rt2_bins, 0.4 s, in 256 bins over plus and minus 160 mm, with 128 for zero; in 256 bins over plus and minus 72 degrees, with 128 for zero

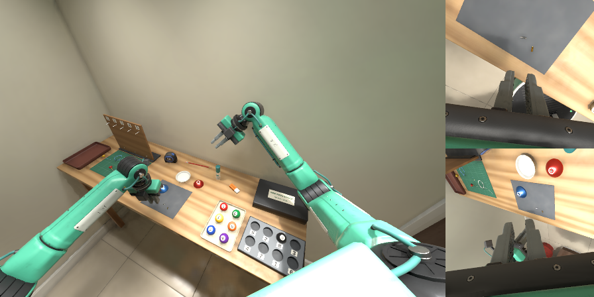R 665 -190 1084, 26 63 -73, -57 -51 -64, 16. L 597 111 908, 6 -7 -100, -38 -93 4, 16. Camera 137 -29 1506, 73 -26 -63, -34 -94 0

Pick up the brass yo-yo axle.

0 111 172 93 133 157 119 218 129 106 88 134 133 131 218
